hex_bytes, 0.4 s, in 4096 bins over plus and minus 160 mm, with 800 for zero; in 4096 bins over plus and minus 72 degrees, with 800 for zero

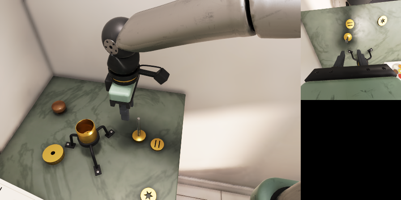R -51 474 381, 0 100 0, -17 0 -99, 38. Camera 1492, 2 75 66, 100 -2 0

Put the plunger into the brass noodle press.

93276D8C4800800800A7A
